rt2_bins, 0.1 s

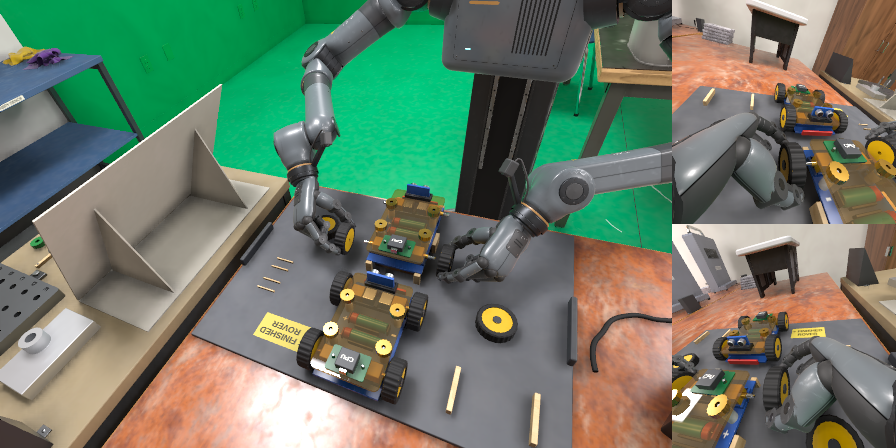R 583 -160 58, -8 71 -70, 100 3 -9, 38, tips 16 9 123, 27 82 125, 6 45 64, -13 42 57. L 544 55 48, 12 -74 -66, -97 -24 9, 38, tips 16 -8 124, 27 -80 125, 6 -45 63, -14 -43 57. Camera 992 162 595, -56 -45 -69, -53 84 -12

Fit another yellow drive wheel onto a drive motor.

0 126 131 125 128 128 128 197 128 128 128 128 128 128 128 128 128 128 128 128 128 128 128 128 128 128 194 128 128 128 128 128 128 128 128 128 128 128 128
